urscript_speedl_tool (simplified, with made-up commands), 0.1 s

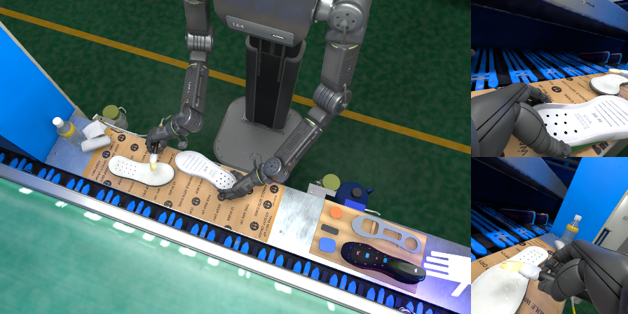R -314 1173 478, -29 90 -32, -96 -26 13, 7, tips 13 27 104, 19 49 106, 4 45 105, -11 42 102, -23 43 92. L -59 1226 375, -66 65 39, 51 1 86, 69, tips 14 1 104, 18 -79 105, 4 -81 105, -10 -81 102, -23 -78 90. Base. Camera 1252, -2 93 36, 100 2 0

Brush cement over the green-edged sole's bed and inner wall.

right: speedl(in_tool([0.018, -0.055, -0.036, -0.07, -0.24, -1.07]), a=5)
right: rq_move(255)
right: set_thumb([0.000, 0.000, 0.000])
right: set_index([0.000, 0.000, 0.000])
right: set_middle([0.000, 0.000, 0.000])
right: set_ring([0.000, 0.000, 0.000])
right: set_little([0.000, 0.000, 0.000])
left: speedl(in_tool([0.002, 0.003, -0.001, 0.00, 0.00, 0.00]), a=5)
left: rq_move(83)
left: set_thumb([0.000, 0.000, 0.000])
left: set_index([0.000, 0.000, 0.000])
left: set_middle([0.000, 0.000, 0.000])
left: set_ring([0.000, 0.000, 0.000])
left: set_little([0.000, 0.000, 0.000])
set_base([0.000, 0.000, 0.00])
